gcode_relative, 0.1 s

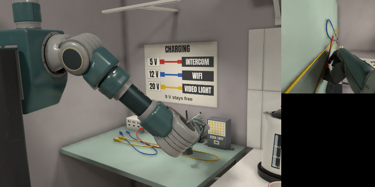R 579 -304 1, 70 2 -71, 4 100 7, 7, tips 16 30 106, 18 61 108, 7 43 74, -10 40 66, -21 39 59. Base. Camera -595 -589 455, 92 36 -17, 36 -93 -5

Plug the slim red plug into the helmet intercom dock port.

G91 G1 X0.0 Y0.0 Z0.0 A0.0 B0.0 C0.0 S1.9
M100 (thumb) 0.4 1.5 0.0
M100 (index) 0.5 -1.4 0.1
